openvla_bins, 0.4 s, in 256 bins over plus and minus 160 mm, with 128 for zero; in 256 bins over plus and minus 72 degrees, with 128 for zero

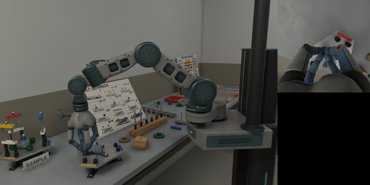R -223 224 888, 4 98 22, 86 -14 49, 7, tips 0 -13 155, 13 0 155, 0 13 155, -13 0 155. Base. Camera 492, -4 -98 -22

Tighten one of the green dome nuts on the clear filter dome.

129 127 128 128 130 128 0 128 129 128 127 128 128 128 127 128 129 128 127 128 128 128
